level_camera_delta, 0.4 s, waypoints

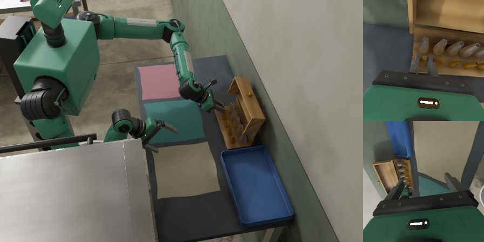R -70 1134 890, 71 69 12, -65 71 -25, 110. L 182 1225 1154, 74 66 10, 12 2 -99, 21. Base. Camera 2126, 0 75 66, 100 0 0

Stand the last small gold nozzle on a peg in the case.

R500500500500499499500 L499507500500500500496 B500500500
